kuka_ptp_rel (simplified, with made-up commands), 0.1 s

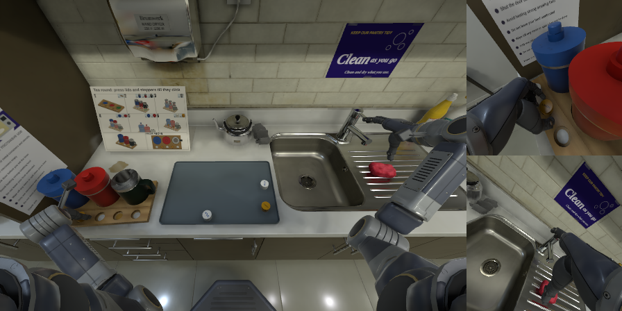R joints 41 47 3 84 30 -92 -34, 540 -484 223, 21 0 -98, 98 1 21, 96, tips -12 -11 117, 26 138 102, 4 140 113, -16 134 108, -36 121 88. L joints 44 8 9 101 -6 -67 38, 361 548 36, 34 -4 -94, -10 -99 0, 28, tips 15 -17 124, 15 -77 125, 6 -43 74, -10 -40 65, -22 -39 58. Torso joints 692. Base. Head 0 49. Camera 111 0 650, 66 0 -75, 0 -100 0

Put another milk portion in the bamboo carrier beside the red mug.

L: GRIP(28.3)
